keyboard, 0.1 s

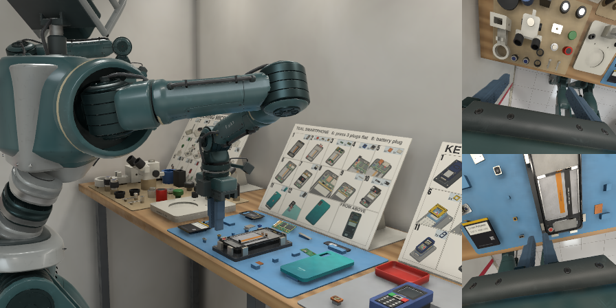R -34 355 1077, 0 100 0, 59 0 -81, 15. L -357 119 1551, 0 100 0, 60 0 -80, 110. Base. Camera 415, 0 17 99, 100 -1 0

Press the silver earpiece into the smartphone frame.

R> a7 f8 w8 z6
